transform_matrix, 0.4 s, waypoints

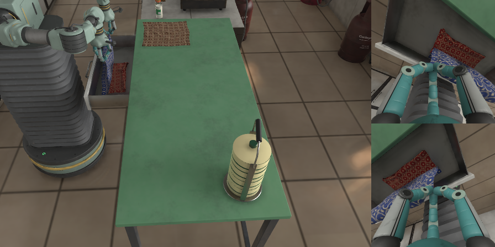R 423 -75 906, 0 -4 -100, -87 -49 2, 1, tips 0 -8 145, 5 6 144, -8 6 142. L 429 194 907, 0 4 -100, 86 -51 -2, 1, tips 0 7 144, 5 -4 143, -10 -6 143. Base. Camera 767 -1421 1847, 5 67 -74, 100 -7 1
right matrix: 0.495 -0.869 0.000 0.423 -0.868 -0.495 -0.043 -0.075 0.038 0.021 -0.999 0.906; gripper: 0.001; thumb: 0.000 -0.008 0.145; index: 0.005 0.006 0.144; middle: -0.008 0.006 0.142
left matrix: 0.509 0.861 0.003 0.429 0.860 -0.509 0.042 0.194 0.038 -0.019 -0.999 0.907; gripper: 0.001; thumb: 0.000 0.007 0.144; index: 0.005 -0.004 0.143; middle: -0.010 -0.006 0.143
base: 0.000 0.000 0.000

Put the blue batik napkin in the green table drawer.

right matrix: 0.495 -0.869 0.000 0.432 -0.868 -0.494 -0.043 -0.075 0.037 0.021 -0.999 0.900; gripper: 0.000; thumb: 0.000 -0.001 0.141; index: -0.003 -0.001 0.138; middle: -0.004 0.002 0.139
left matrix: 0.509 0.861 0.003 0.448 0.860 -0.509 0.043 0.193 0.039 -0.019 -0.999 0.907; gripper: 0.000; thumb: 0.000 0.001 0.141; index: -0.002 0.001 0.139; middle: -0.005 -0.003 0.140
